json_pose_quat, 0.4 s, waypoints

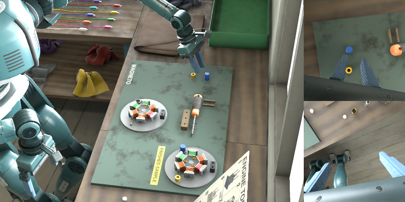R 360 -329 207, 0 0 -100, 0 -100 0, 110. L 569 439 75, 38 -6 -92, -16 -99 0, 30. Base. Camera 1041 -1035 1301, -31 67 -67, 92 38 -5
{"right": {"position": [0.360, -0.329, 0.207], "rotation": [0.000, -1.000, 0.000, 0.000], "gripper": 0.110}, "left": {"position": [0.569, 0.439, 0.075], "rotation": [0.015, 0.977, -0.079, 0.198], "gripper": 0.030}, "base": [0.000, 0.000, 0.000]}

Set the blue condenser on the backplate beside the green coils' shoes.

{"left": {"position": [0.584, 0.453, 0.063], "rotation": [0.011, 0.974, -0.076, 0.215]}}
